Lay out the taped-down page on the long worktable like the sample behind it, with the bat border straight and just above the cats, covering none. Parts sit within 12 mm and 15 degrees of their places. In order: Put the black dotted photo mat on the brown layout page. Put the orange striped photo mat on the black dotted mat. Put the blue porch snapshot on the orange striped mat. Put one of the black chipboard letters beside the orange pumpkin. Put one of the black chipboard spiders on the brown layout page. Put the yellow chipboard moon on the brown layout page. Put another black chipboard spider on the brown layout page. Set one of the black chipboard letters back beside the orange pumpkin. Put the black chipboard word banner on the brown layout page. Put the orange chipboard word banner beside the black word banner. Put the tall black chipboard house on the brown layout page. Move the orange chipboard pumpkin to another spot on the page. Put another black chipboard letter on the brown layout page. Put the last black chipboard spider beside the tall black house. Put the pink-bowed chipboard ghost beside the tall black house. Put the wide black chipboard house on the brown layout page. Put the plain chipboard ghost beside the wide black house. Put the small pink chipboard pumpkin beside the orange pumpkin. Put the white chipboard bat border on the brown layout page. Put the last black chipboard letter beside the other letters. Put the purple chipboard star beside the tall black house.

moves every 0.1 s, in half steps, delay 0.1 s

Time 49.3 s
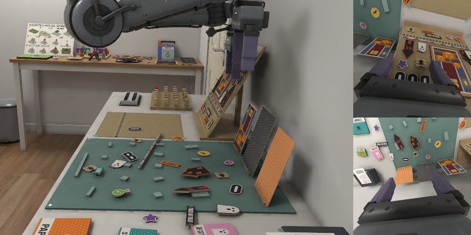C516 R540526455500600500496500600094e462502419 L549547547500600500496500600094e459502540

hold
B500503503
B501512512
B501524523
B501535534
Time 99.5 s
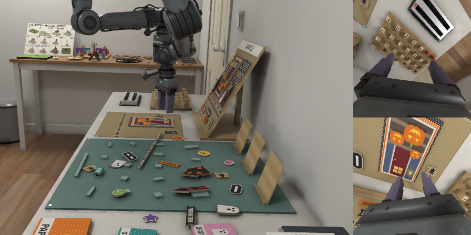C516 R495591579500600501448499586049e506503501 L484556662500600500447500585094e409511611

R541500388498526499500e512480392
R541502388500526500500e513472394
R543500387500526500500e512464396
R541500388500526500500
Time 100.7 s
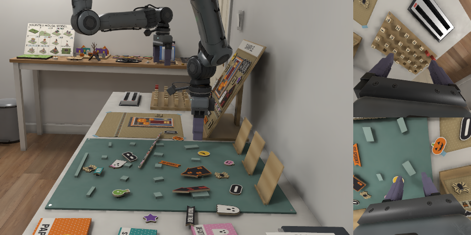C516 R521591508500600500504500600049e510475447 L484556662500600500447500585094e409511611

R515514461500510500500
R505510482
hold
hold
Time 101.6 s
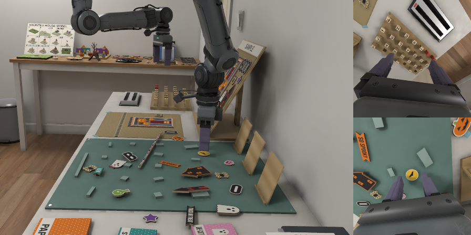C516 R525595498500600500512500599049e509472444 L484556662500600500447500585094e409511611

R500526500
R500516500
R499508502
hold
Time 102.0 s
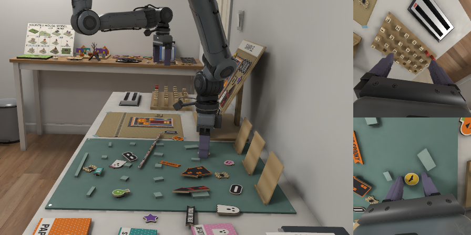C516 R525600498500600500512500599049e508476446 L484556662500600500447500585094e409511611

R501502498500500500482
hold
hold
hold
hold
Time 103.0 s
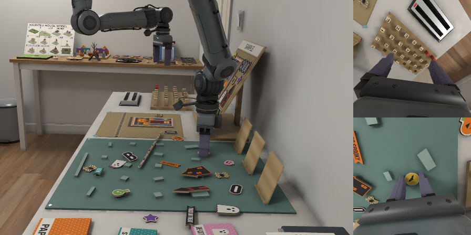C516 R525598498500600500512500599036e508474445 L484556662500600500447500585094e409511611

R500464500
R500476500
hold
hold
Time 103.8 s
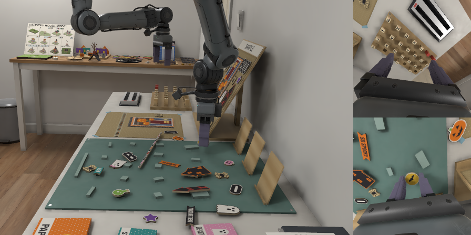C516 R524591501500600500504500600036e510472444 L484556662500600500447500585094e409511611

R476496602500432500500e515546555
R470500608500426500500e514550565
R471500611500426500500
R471500611500426500500
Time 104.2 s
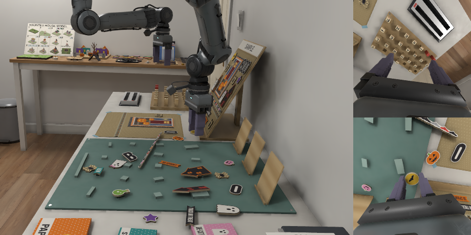C516 R518591522500600500455500589036e513481456 L484556662500600500447500585094e409511611

R472500609500424500500
R471500611500424500500
R471500611500424500500
R471500611500424500500e518520610
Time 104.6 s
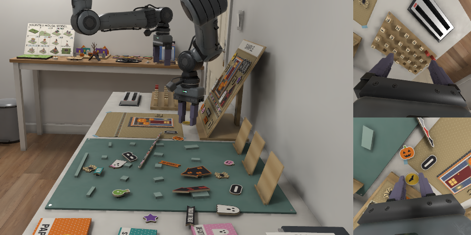C516 R512591547500600500413500549036e516491476 L484556662500600500447500585094e409511611

R472500609500424500500e518512616
R474500610500424500500
R471506611500426500500
R469512610500426500500
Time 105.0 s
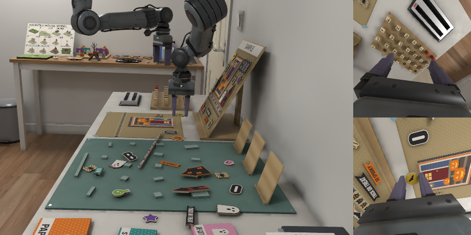C516 R506591572500600500400500492036e519494502 L484556662500600500447500585094e409511611

R473518603500430500500
R477520589500438500500
R484524563500454500500
R489526539500472500500
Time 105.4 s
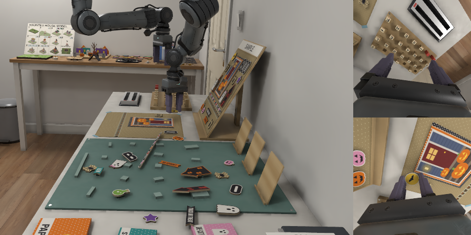C516 R500595595500600499418500442036e515492528 L484556662500600500447500585094e409511611

R495524518503488499500
R498518504
R499514497500500500500
R500508500500500500510
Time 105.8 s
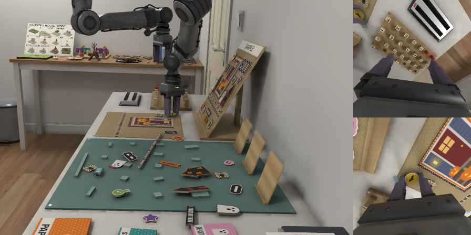C516 R498600600500600500427500432036e511492536 L484556662500600500447500585094e409511611

R500504500500500500506
hold
hold
R498500499
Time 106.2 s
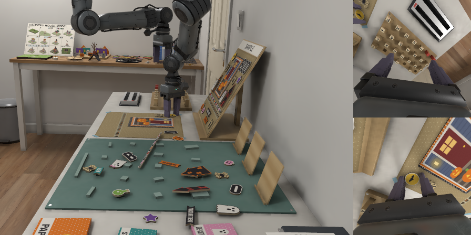C516 R499601600500600500427500432046e511492536 L484556662500600500447500585094e409511611

hold
hold
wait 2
R500492500
R501482498500500500504
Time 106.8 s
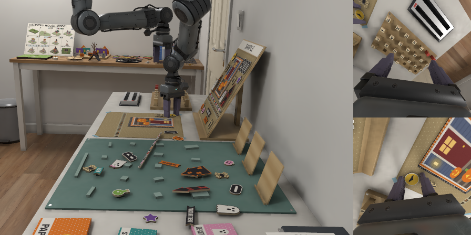C516 R498601600500600500427500432042e511492536 L484556662500600500447500585094e409511611

R505474487500498500500
R510470471500494500500
R515470443500488500500
R522474417500484500500e554486424
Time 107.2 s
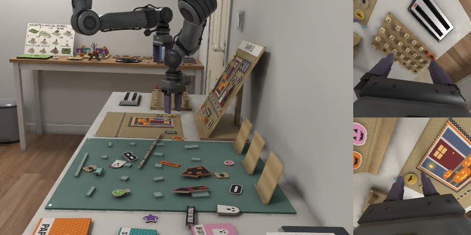C516 R500595595500600500429500429046e515491531 L484556662500600500447500585094e409511611

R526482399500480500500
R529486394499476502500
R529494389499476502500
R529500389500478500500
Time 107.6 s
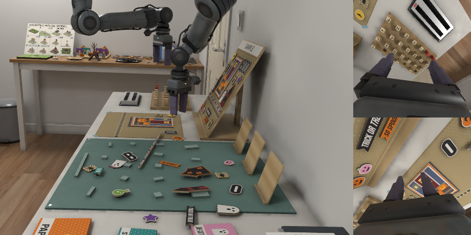C516 R507590570500600500444500417046e529486506 L484556662500600500447500585094e409511611

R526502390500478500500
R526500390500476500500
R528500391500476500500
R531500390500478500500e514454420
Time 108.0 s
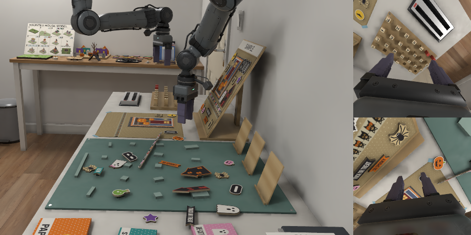C516 R512591548500600500457500410046e533480490 L484556662500600500447500585094e409511611

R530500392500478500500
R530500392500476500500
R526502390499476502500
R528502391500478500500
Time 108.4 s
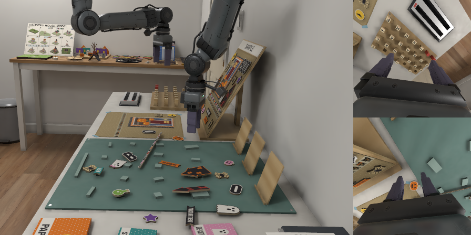C516 R518591523500600500474500403046e534470471 L484556662500600500447500585094e409511611

R528500391500478500500
R527500388500476500500
R529500389500476500500
R530500392500476500500
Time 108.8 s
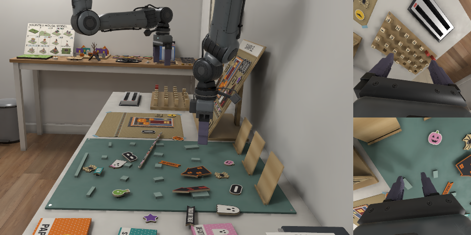C516 R525591499500600500492500400046e531460456 L484556662500600500447500585094e409511611

R530500392500478500500e484462461
R528500391500478500500e487464469
R527500397500478500500
R523502411500480500500
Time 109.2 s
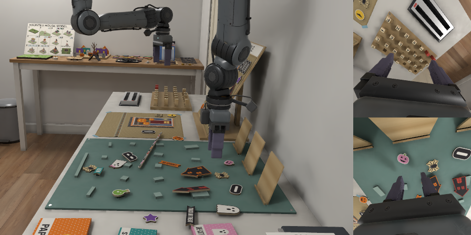C516 R532591472500600500511500401046e526450445 L484556662500600500447500585094e409511611

R516508437500486500500
R511512461500492500500
R505510485
hold
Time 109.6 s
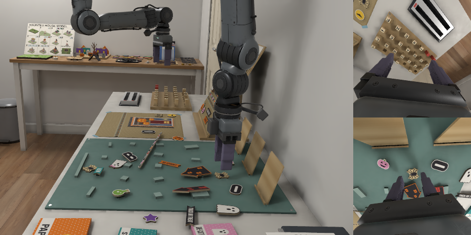C516 R535592462500600500519500402046e525449444 L484556662500600500447500585094e409511611

hold
hold
R498516499
R498530499
R497532501
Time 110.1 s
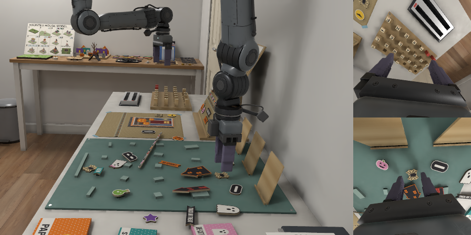C516 R535594462500600500519500402046e525451445 L484556662500600500447500585094e409511611

R502526501499500497500
R500516500
R500506500500500500500
R501502498
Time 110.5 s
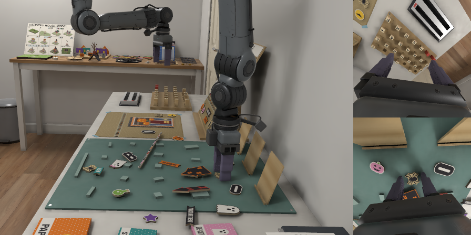C516 R534600462500600500519500402046e526456448 L484556662500600500447500585094e409511611

hold
hold
R500500500500500500483
hold
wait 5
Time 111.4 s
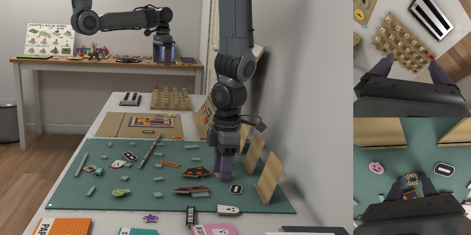C516 R534600462500600500519500402046e526456448 L484556662500600500447500585094e409511611

hold
hold
hold
R500498500500500500495
R500490500
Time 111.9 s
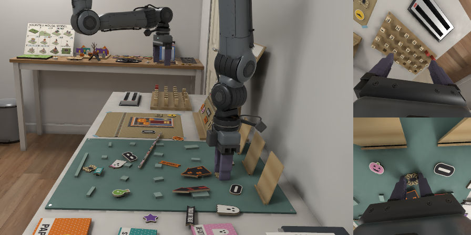C516 R534600462500600500519500402033e526456448 L484556662500600500447500585094e409511611

R500480500
R500468500
R500464500
R500476500
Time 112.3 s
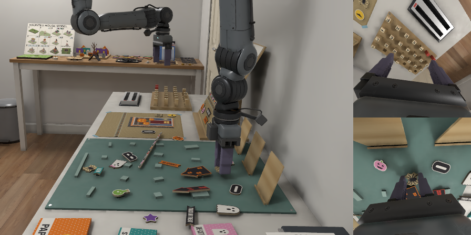C516 R534594462500600500519500402033e525452446 L484556662500600500447500585094e409511611

hold
hold
hold
R494494513500506500500
R484490528500516500500
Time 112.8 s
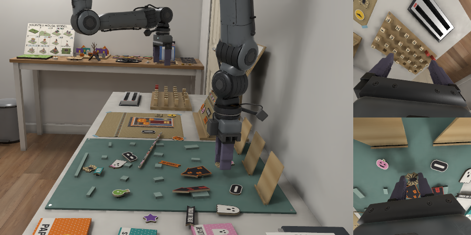C516 R534592462500600500518500402033e525449444 L484556662500600500447500585094e409511611

R472492551500528500500
R459494573500540500500
R451498589500548500500
R446500594500550500500e513530527
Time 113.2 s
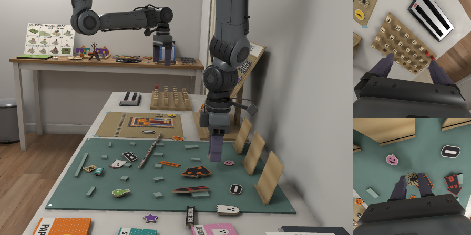C516 R528591473500600500498500400033e525450444 L484556662500600500447500585094e409511611

R444500597500552500500e517534533
R446500598500554500500
R444500597499554502500
R442500596499554502500
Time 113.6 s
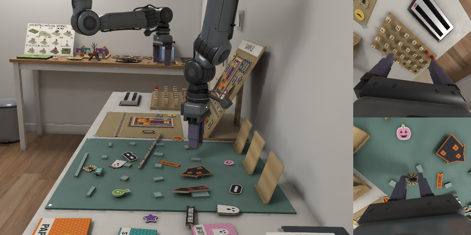C516 R516591494500600500459500409033e528458451 L484556662500600500447500585094e409511611

R444500597500554500500
R444500597500554500500
R444500597500554500500
R446502598500554500500e489562566
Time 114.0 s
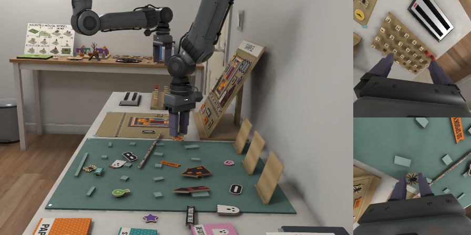C516 R502590519500600500422500437033e528474465 L484556662500600500447500585094e409511611

R446504598500554500500e483564570
R447504596500552500500e472566569
R449512588500550500500e462564566
R455520580500546500500e458556562
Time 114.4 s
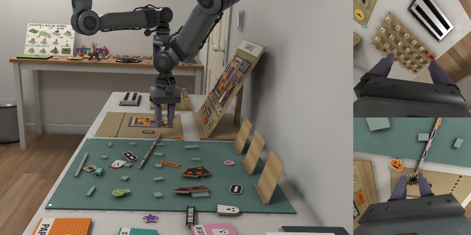C516 R490591540500600500404500473032e522489480 L484556662500600500447500585094e409511611

R466524559500532500500e465540547
R480526535500518500500e478526531
R494524513500510500500
R498518504
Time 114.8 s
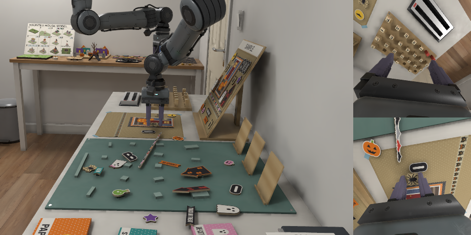C516 R483597552500600499400500495032e516495488 L484556662500600500447500585094e409511611

R500512500
R500508500500498500510
R501504498500500500506
hold
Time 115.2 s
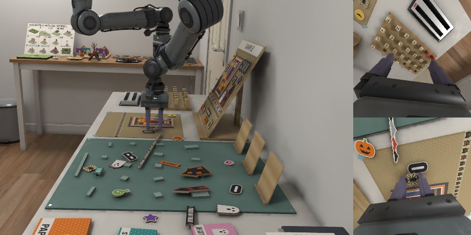C516 R483600552500600499400500495033e515496489 L484556662500600500447500585094e409511611

hold
hold
hold
hold
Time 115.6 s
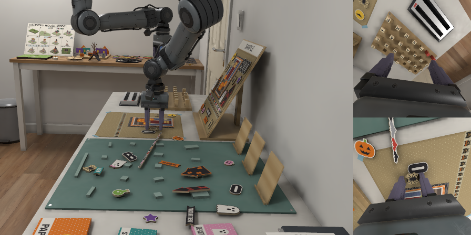C516 R483600552500600500400500496039e515496488 L484556662500600500447500585094e409511611

hold
R500492500
R500482500500500500522
R497474496500506500500
R494470490500514500500
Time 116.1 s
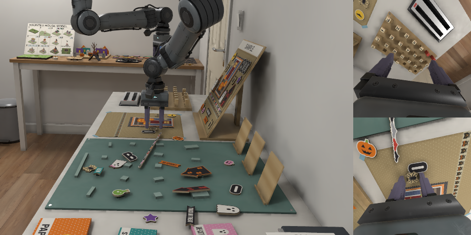C516 R483597552500600500400500496039e516495487 L484556662500600500447500585094e409511611

R484474478500526500500
R479484471500534500500
R482498478500530500500
R491508487500520500500
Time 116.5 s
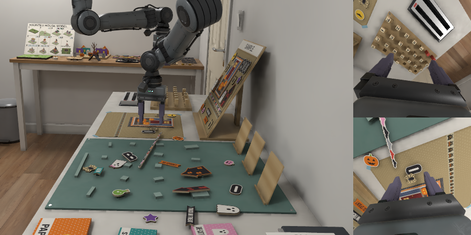C516 R480592547500600500401500514061e513495481 L484556662500600500447500585094e409511611

R496508496
hold
hold
hold
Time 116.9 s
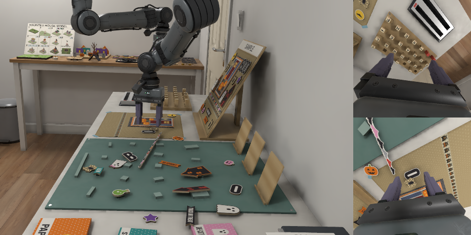C516 R479593546500600500403500522061e512495479 L484556662500600500447500585094e409511611

hold
R508494515501490498487
R516488530501480498500
R522496536500476500500e516500539
R520510530499478502500
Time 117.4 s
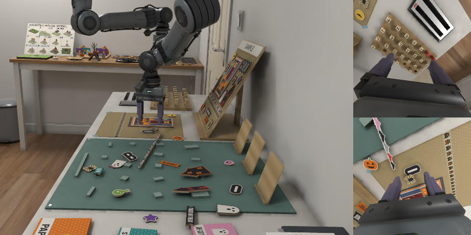C516 R481592549500600500401500515061e513496482 L484556662500600500447500585094e409511611

R511508519500486500500
R502502505
hold
hold
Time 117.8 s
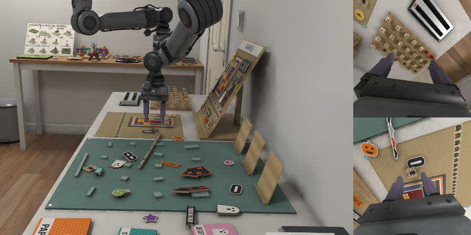C516 R483593553500600500400500504048e515495487 L484556662500600500447500585094e409511611

hold
hold
R500516500
R501532498
R499532497
